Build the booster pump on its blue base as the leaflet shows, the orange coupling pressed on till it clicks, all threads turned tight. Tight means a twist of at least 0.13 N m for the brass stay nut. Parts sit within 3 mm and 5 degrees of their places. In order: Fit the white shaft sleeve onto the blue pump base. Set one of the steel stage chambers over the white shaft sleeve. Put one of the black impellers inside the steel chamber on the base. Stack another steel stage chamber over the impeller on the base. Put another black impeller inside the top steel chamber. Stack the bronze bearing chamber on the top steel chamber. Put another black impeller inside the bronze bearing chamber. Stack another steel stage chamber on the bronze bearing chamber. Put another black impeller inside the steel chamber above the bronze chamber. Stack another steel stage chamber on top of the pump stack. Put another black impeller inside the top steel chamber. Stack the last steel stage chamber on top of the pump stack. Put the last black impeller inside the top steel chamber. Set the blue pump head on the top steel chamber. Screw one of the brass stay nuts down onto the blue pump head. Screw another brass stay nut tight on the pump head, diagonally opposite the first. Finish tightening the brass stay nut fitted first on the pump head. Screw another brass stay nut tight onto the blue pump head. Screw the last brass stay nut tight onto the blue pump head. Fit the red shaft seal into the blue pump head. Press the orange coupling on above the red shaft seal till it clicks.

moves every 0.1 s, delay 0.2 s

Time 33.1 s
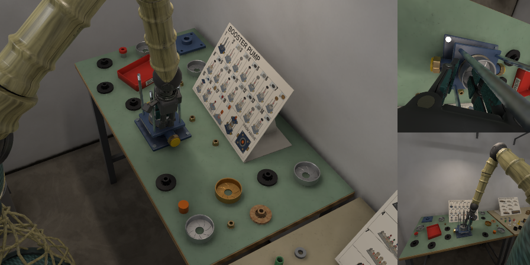C545 R471754517490597524463474589030e464584468

R500490498
R502480495
R504477491
R506480487
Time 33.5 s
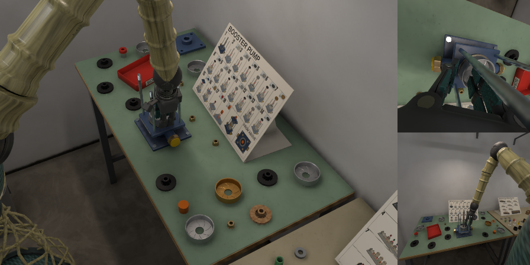C545 R471749516490597524463474589030e461581466

R509484483
R511485479
R514482473499500501500e493485483
R515483466497502504500e490486488
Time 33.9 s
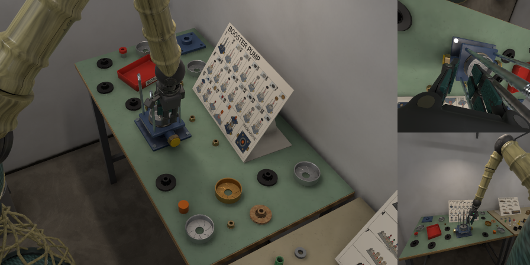C545 R475743509490597524463474589030e459574459

R509498461492509512500e492499511
R503516458486516521500e500518532
R501527456484519528500e517535533
R500529454486520531500e534545520
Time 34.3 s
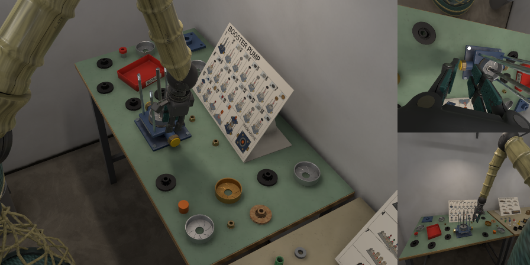C545 R479741493476596516478479595030e457574462

R500526454489520530500e545548503
R499522458492518528500e547547489
R499518467495515524500e543542482
R499515475498512519500e536537480
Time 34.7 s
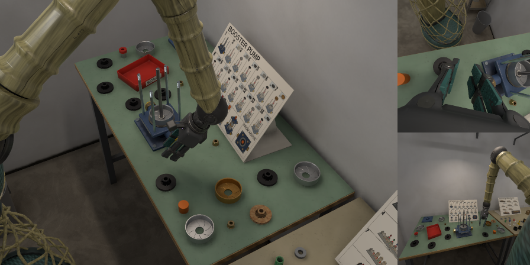C545 R479754472438577514516495599030e474593463

R499511482499508513500
R498507487500505509500
R499502494500503505500
hold
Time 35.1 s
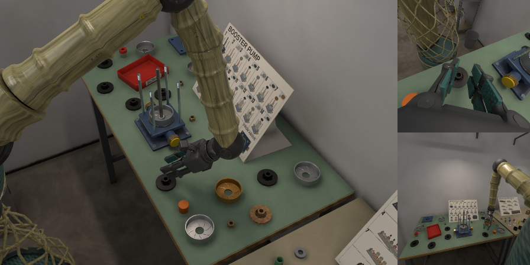C545 R479758465427565520527500596030e486605456

R499500501
hold
hold
hold
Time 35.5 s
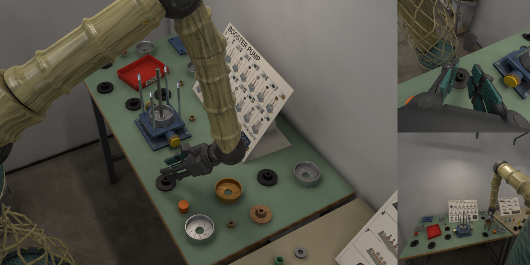C545 R479758465426564521528500596030e487606456

hold
R493509502500500499506
R487519504
R486521504
R489516503
R493508502
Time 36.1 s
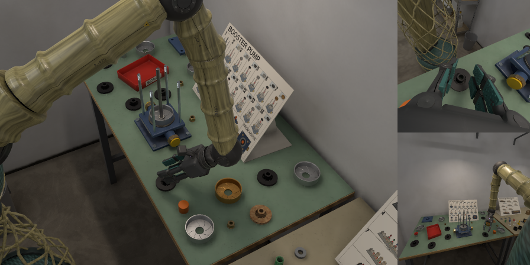C545 R475763466427564521528500596036e488610457

hold
hold
hold
hold
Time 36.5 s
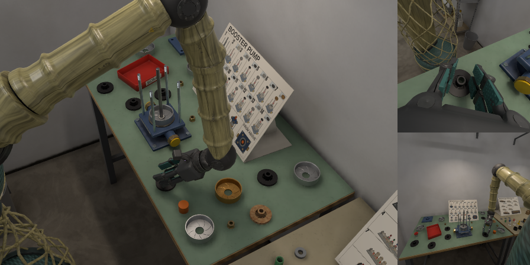C545 R473767466427564521528500596036e489612457

hold
R499500500500500500476
hold
hold
hold
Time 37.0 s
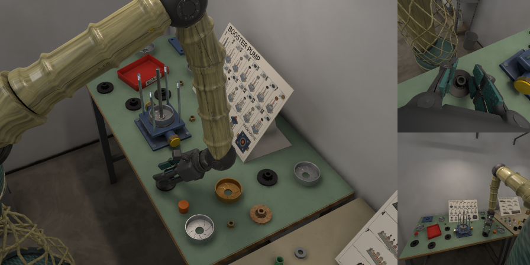C545 R473767466427564521528500596020e489612457

hold
hold
R500490501
R500474502500499500500
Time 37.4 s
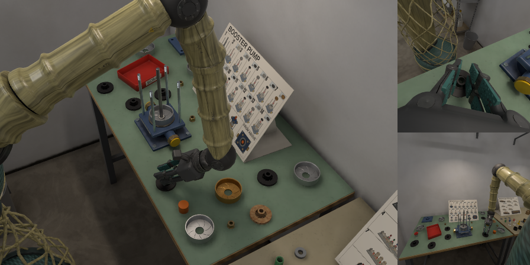C545 R473767466427564521528500596020e489612457

R500458509500496500500e477465509
R500447521500491500500e466460520
R501442531500487501500e460460525
R502442535499484501500
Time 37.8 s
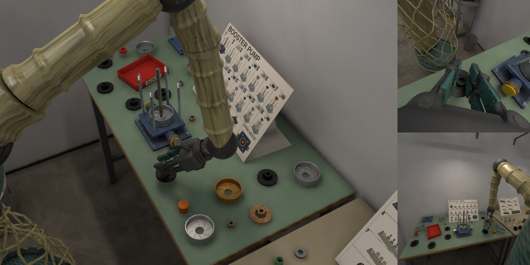C545 R473751471426565517522499598020e480599460

R503443536500483501500
R503442537500483501500
R502442538500484501500
R502443539500484500500e463479516
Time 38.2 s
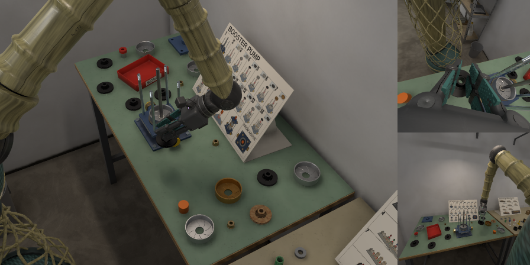C545 R475726485424565499498500600020e462584469

R503448543500483501500e467486518
R504455550500483501500e474495521
R505466554500484501500e482504523
R505477554500485501500e488512525
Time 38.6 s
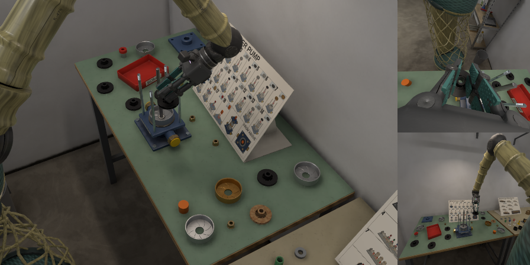C545 R476704504426565480474500597020e448577477

R504485548500488501500e493516524
R503490541500490500500
R502494532501492500500
R502496523501495500500
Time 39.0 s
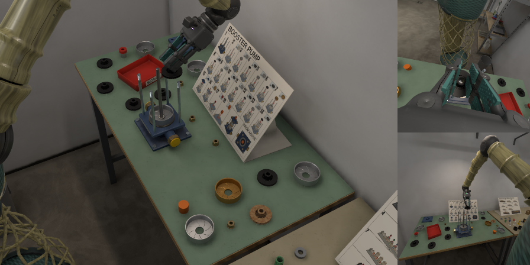C545 R478696524431564466456501590020e444583487

R501497514500497501500
hold
hold
hold
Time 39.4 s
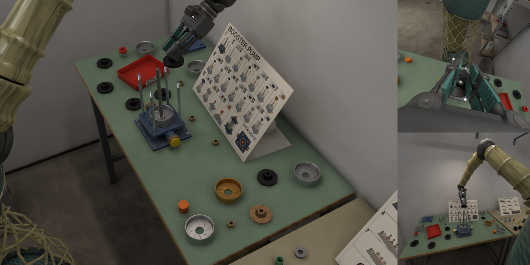C545 R479695531433564462451500587020e444586490

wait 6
R500500500
hold
R500500500
hold
hold
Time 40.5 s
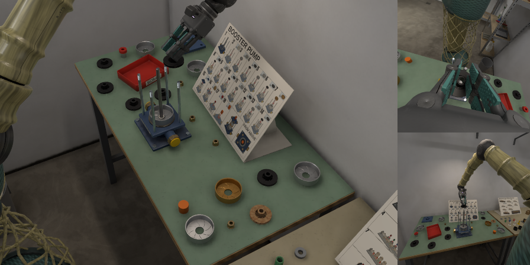C545 R479695531433564463452500587020e444586490

R488501496
R478502493
R476501493
R480500494
R484502495
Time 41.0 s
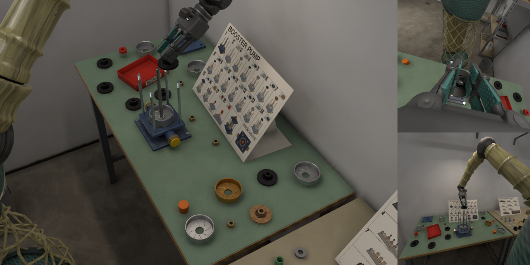C545 R472696528433564463452500587020e440582489

R488503496
R492504498
R495506500
R498508500
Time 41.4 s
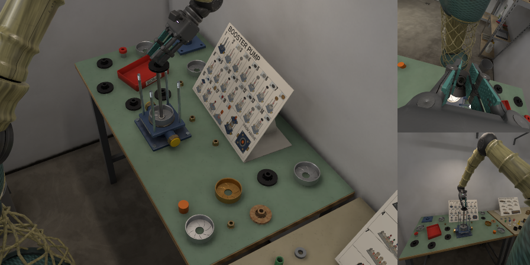C545 R467697527433564463451500587020e438580489

R500510500
R500513500
R499517500e502509508
R499524500
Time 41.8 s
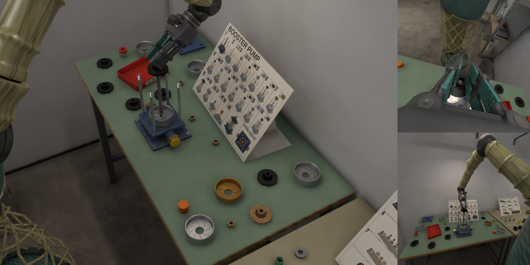C545 R466701527433564463451500587020e439582490

R500530500
R500537499
R500542499
R500546500
